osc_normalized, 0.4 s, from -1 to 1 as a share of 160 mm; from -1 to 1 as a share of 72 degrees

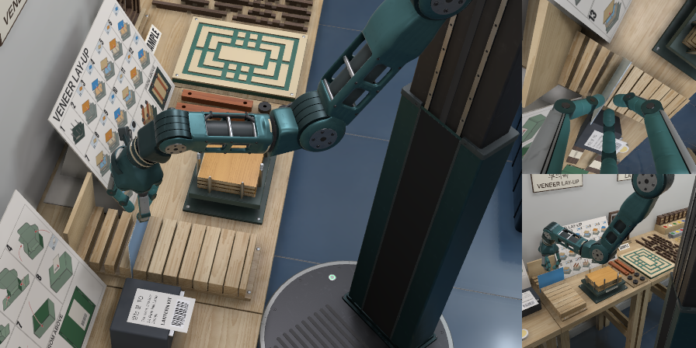R 515 -235 149, 0 0 -100, -67 74 0, 17, tips 0 -17 152, 14 8 152, -15 8 152. Base. Camera 1066 694 1487, -45 -48 -75, -78 62 7

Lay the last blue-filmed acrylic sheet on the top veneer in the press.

[-0.005, 0.000, -0.147, 0.000, 0.000, 0.000, 0.88, 0.000, 0.031, 0.000, -0.026, -0.012, 0.000, 0.026, -0.012, 0.000, 0.000, 0.000, 0.000]
